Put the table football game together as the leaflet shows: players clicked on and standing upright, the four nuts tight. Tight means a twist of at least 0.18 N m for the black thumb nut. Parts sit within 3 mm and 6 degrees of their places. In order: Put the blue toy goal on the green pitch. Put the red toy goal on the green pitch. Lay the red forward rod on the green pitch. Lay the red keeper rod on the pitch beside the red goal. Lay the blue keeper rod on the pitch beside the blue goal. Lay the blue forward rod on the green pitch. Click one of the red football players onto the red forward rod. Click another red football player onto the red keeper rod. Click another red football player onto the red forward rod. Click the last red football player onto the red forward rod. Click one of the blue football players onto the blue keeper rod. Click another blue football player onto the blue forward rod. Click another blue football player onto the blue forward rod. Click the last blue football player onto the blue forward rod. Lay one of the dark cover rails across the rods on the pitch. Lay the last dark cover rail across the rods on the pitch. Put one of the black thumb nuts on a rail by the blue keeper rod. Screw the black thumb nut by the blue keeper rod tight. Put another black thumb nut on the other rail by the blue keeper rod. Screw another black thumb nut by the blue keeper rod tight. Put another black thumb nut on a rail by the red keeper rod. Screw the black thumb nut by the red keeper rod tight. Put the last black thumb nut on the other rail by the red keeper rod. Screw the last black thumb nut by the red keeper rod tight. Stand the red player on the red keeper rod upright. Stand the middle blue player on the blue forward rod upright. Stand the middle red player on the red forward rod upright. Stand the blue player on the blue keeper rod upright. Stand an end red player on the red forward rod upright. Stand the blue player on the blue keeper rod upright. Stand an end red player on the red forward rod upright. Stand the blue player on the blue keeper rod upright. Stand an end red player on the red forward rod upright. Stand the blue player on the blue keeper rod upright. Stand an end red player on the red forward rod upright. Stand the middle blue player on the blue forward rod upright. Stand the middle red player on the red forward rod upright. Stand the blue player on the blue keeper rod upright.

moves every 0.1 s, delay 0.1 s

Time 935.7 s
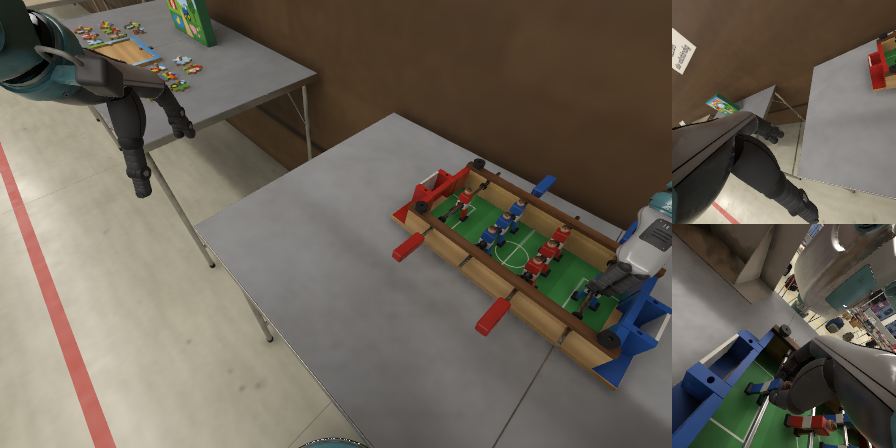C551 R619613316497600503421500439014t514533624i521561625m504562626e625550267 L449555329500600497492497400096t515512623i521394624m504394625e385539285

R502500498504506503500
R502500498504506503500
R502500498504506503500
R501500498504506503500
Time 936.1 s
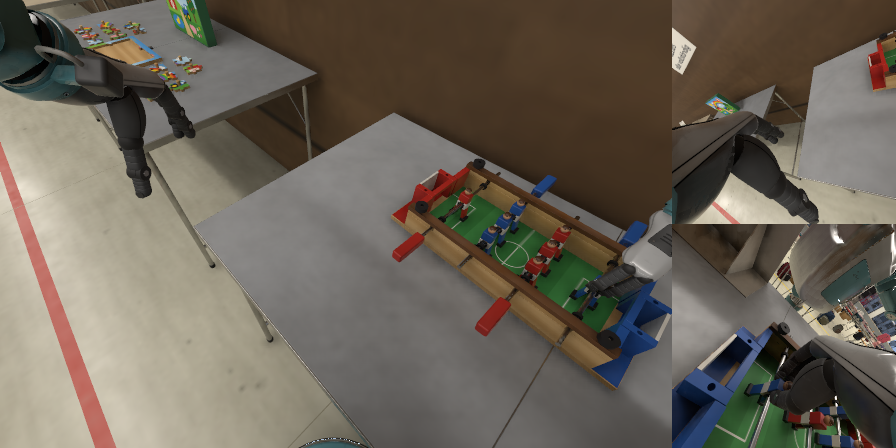C551 R620613316494599509417500445014t513533624i521560625m503563626e628550262 L449555329500600497492497400096t515512623i521394624m504394625e385539285

R501500499503505502500t504512497
hold
hold
Rt506513497i500496499
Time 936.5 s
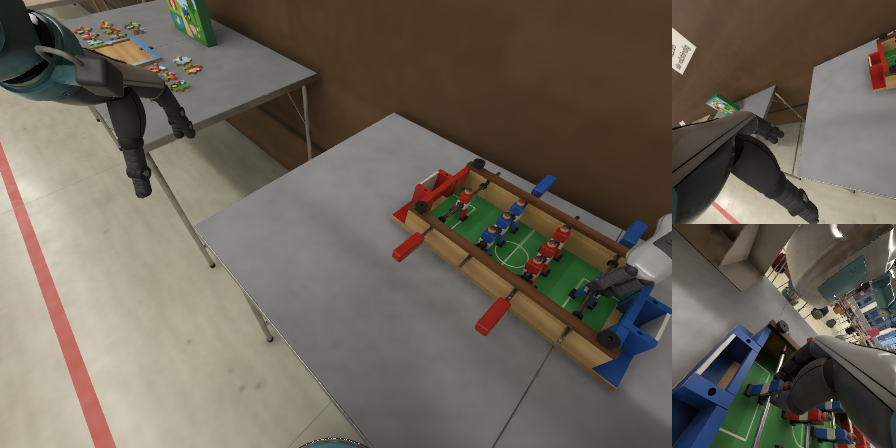C551 R620613316492599512415500448014t512532624i521560625m504563626e629550260 L449555329500600497492497400096t515512623i521394624m504394625e385539285

hold
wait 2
Rt503506498i500498499m500496498
Rt500499500i500499500m500499500
Ri500501500m500501500
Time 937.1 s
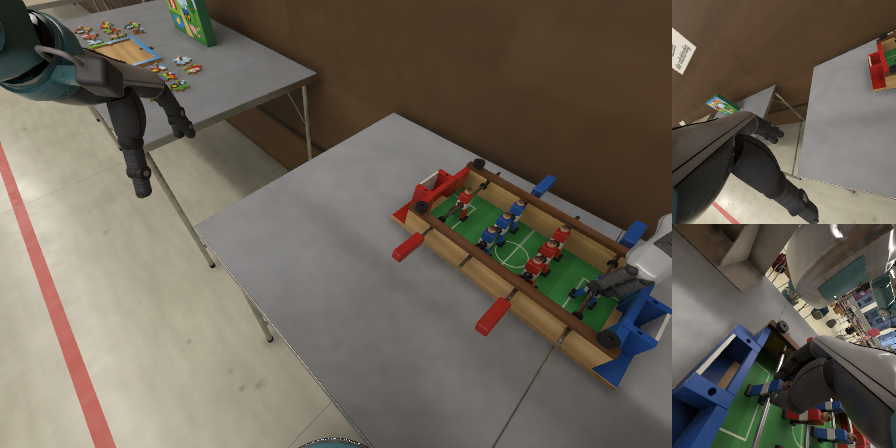C551 R620613316492599512415500448015t513532625i521560625m504563626e629550260 L449555329500600497492497400096t515512623i521394624m504394625e385539285

Rt500499500i500502500m500502500
Rt501498500i500503500m500502500
Rt501498500i500503500m500503500
Rt501492500i500508501m500507500
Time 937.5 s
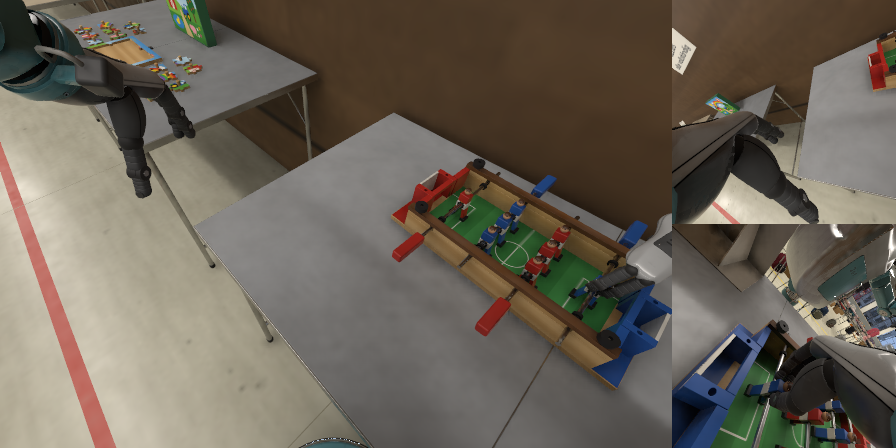C551 R620613316492599512414500448022t513529625i521564625m504567626e629550260 L449555329500600497492497400096t515512623i521394624m504394625e385539285

Rt502494500i500506501m500505500
Ri500504500
hold
Ri500501500
Rm501500499
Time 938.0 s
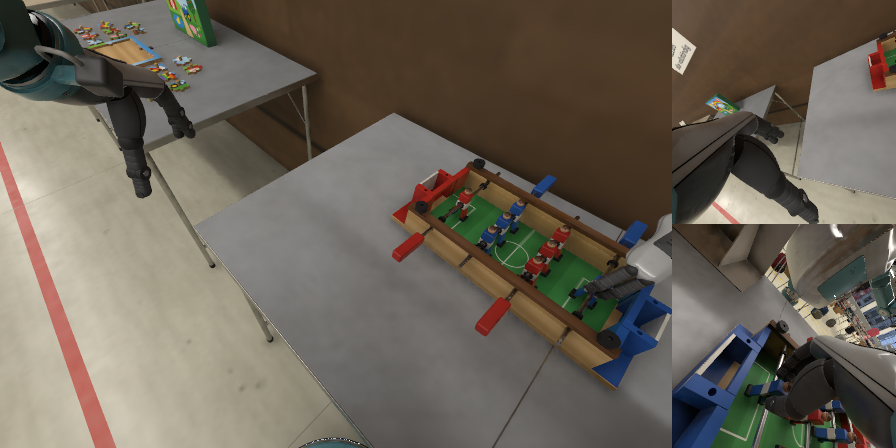C551 R620613316492599512414500448032t515523625i521570626m504571625e629550260 L449555329500600497492497400096t515512623i521394624m504394625e385539285

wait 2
R500493500
R500481500
R492473503499499499500
R477472509497496498500
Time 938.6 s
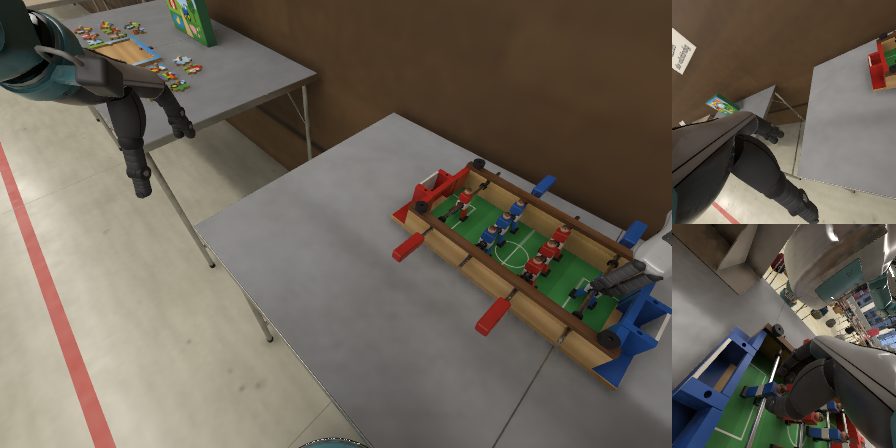C551 R618605317493599511415500447032t515523625i521570626m504571625e630548260 L449555329500600497492497400096t515512623i521394624m504394625e385539285

R462481515496493497500
R452496519494491496500e483500530
R453510518494491496500
R461519515495493496500
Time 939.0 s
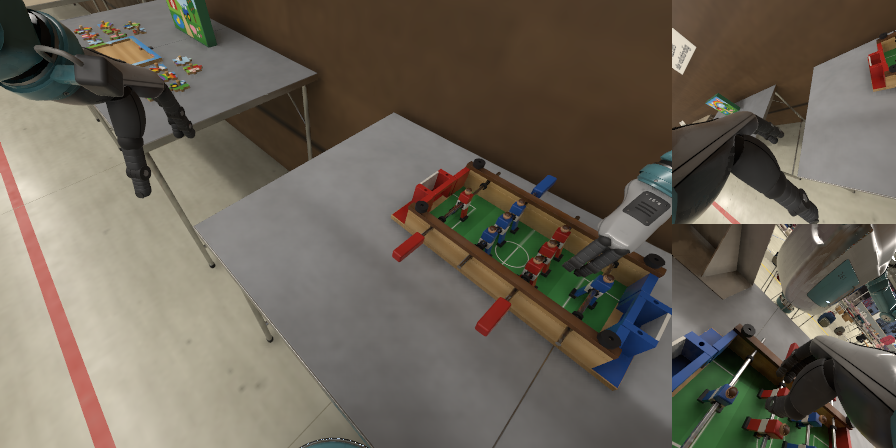C551 R601603323498600503421500438032t515523625i521570626m504571625e623547270 L449555329500600497492497400096t515512623i521394624m504394625e385539285

R474523510497495498500
R486523505499497499500
R495517502
R499509501500500500500
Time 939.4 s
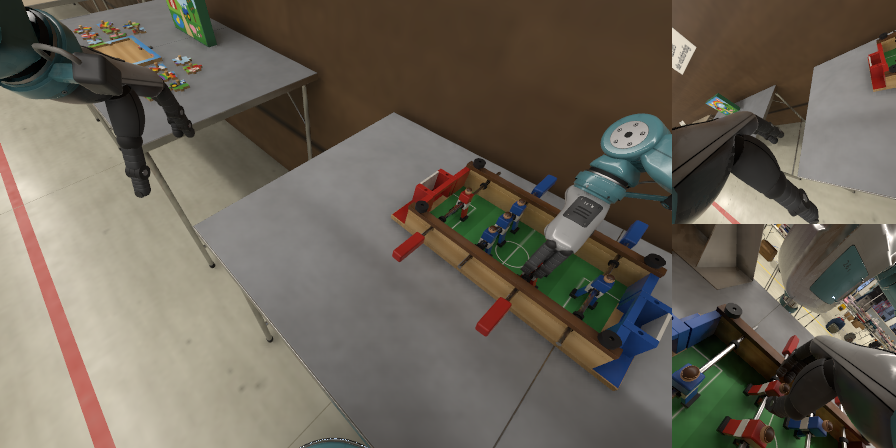C551 R594613325500600500425500434032t515523625i521570626m504571625e617552276 L449555329500600497492497400096t515512623i521394624m504394625e385539285

hold
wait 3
Rt501506500i500494500m500496501
hold
Rt500506500i500494500m500495500
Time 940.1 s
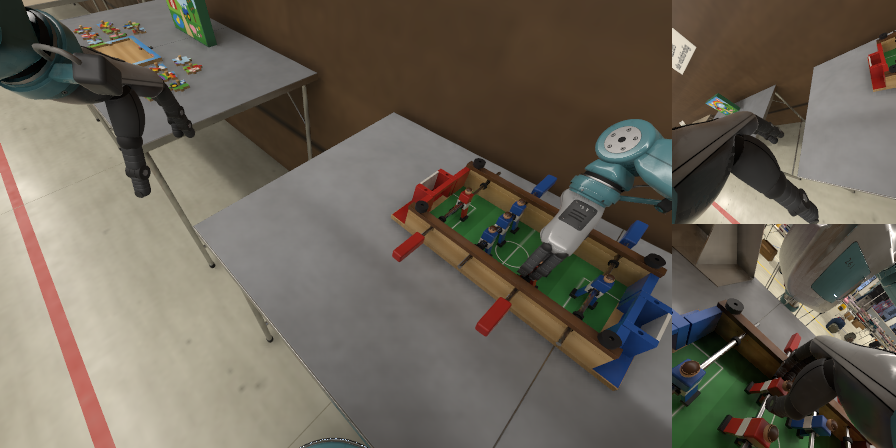C551 R594613325500600500424500434025t515527625i521566626m504568626e617552277 L449555329500600497492497400096t515512623i521394624m504394625e385539285

Rt500505500i500494500m500494500
Rt500505500i500494500m500494500
Rt500505500i500498500m500494500
R500500500t500501499m500494499
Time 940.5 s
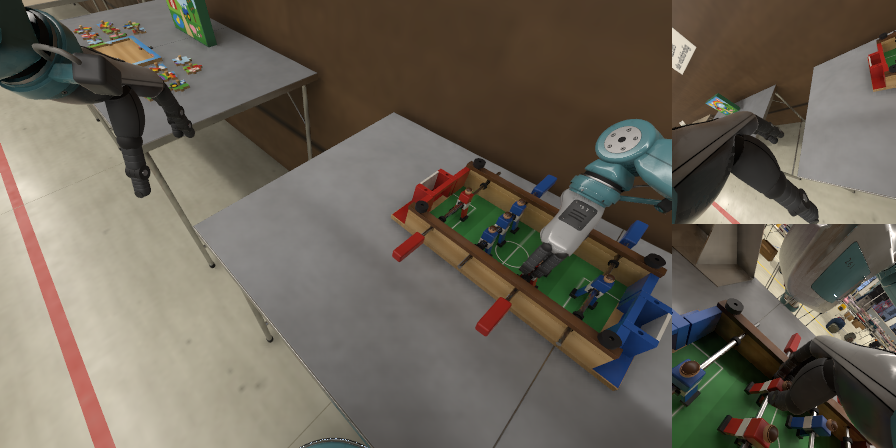C551 R594613325500600500424500434015t515532625i521562626m504561626e617552277 L449555329500600497492497400096t515512623i521394624m504394625e385539285

Rt500505499i500494499m500498499
Rt501509497i500491497m500498498
Rt501514496i499490497m500497498
R500500499501501500500
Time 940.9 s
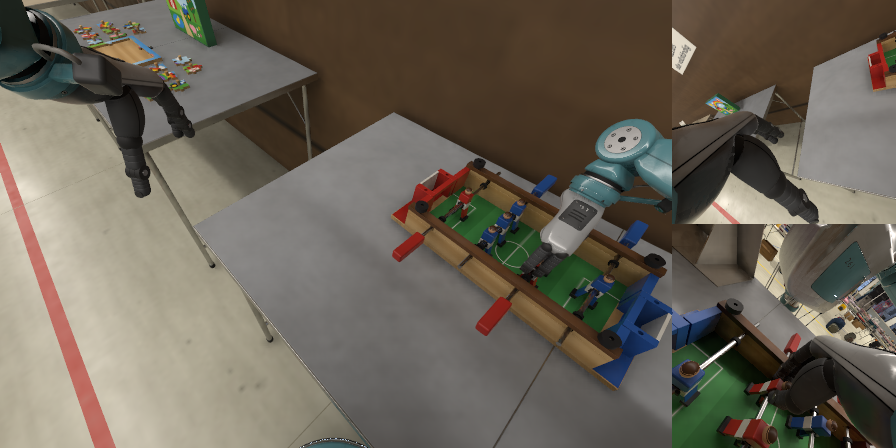C551 R594613325500600500424500434014t515532625i521560626m504561625e617552276 L449555329500600497492497400096t515512623i521394624m504394625e385539285

R501500499502504502500
R501500498503506503500i500491497
R501500498504506503500
R501500498504506503500
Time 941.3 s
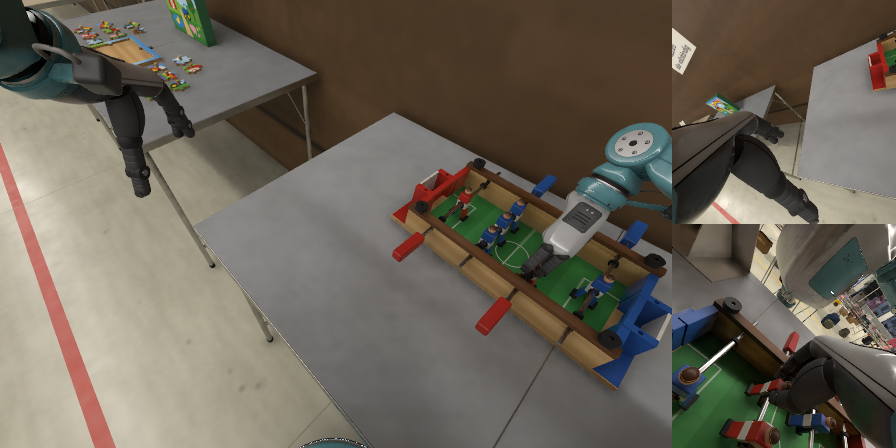C551 R594613325497600505419500441014t514532625i521560626m504561625e620552273 L449555329500600497492497400096t515512623i521394624m504394625e385539285

R501500497504506503500
R501500497504506503500
R501500498504506503500
R500499498503504502500t504513496m500495498
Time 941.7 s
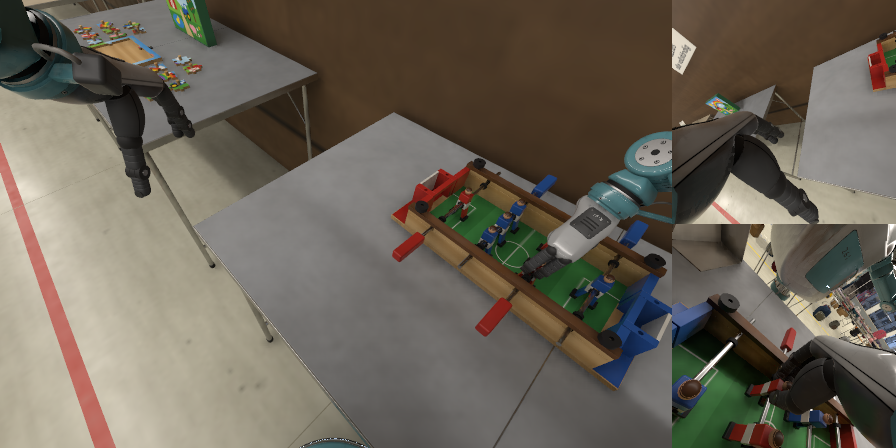C551 R594613324493599511415500448014t513532624i521559626m504562626e624552267 L449555329500600497492497400096t515512623i521394624m504394625e385539285

R500499499502502501500
hold
hold
hold
Rt506513496
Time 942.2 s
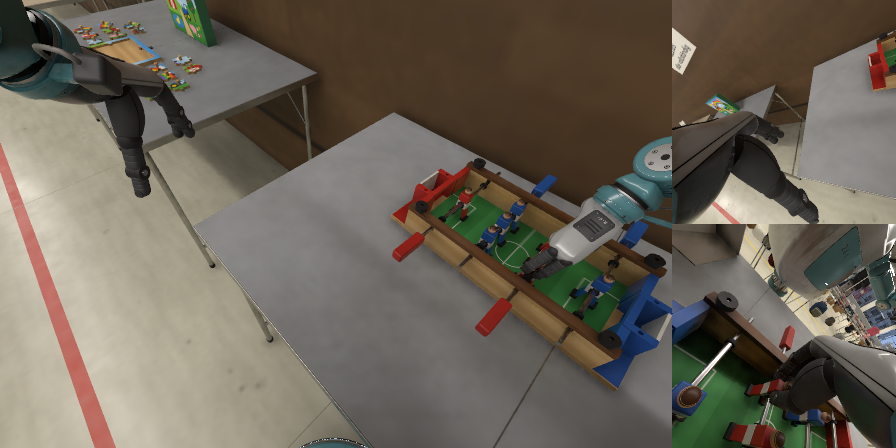C551 R594613324493599513414500448014t513532624i522559626m504562626e625552266 L449555329500600497492497400096t515512623i521394624m504394625e385539285

hold
hold
Rt503507498i499496499m500497499
Rt499500500i499500500m500500501
Rt500499500i500501500m500501500
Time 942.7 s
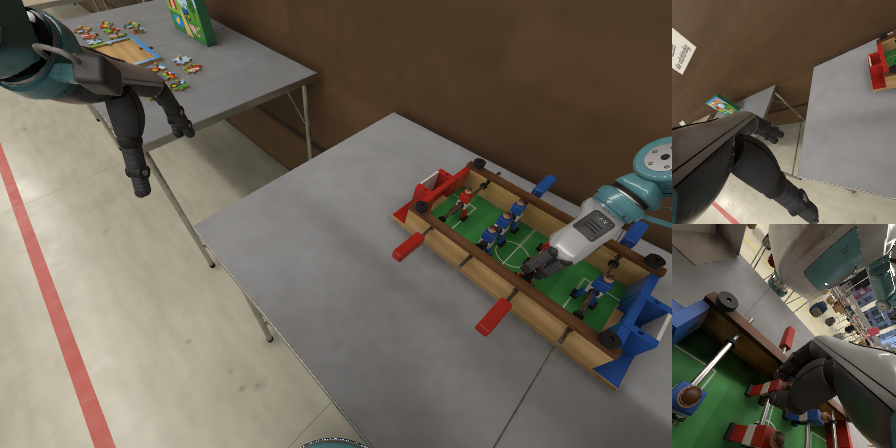C551 R594613324493599513414500448015t513531625i521560626m504562626e625552266 L449555329500600497492497400096t515512623i521394624m504394625e385539285

Rt500499500i501502500m500502500
Rt501498500i501502500m500502500
Rt501498500i500503500m500503500
Rt501493500i500509500m500508500
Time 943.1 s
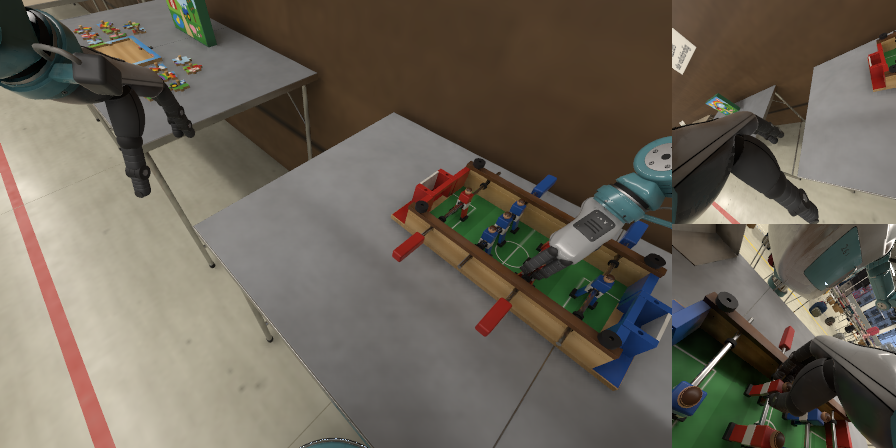C551 R594613324493599513414500449020t513529625i522562626m504565626e625552266 L449555329500600497492497400096t515512623i521394624m504394625e385539285

Rt501494500m500506500
Rt501496500m500503500
Rm500500499
hold
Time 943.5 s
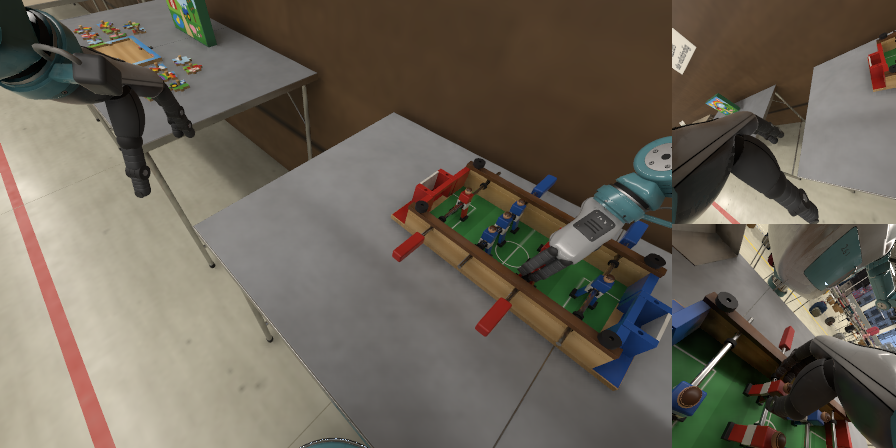C551 R594613324493599513414500449032t514523625i522570626m504570626e625552266 L449555329500600497492497400096t515512623i521394624m504394625e385539285

Rt501500500i499500500
hold
hold
R500492500
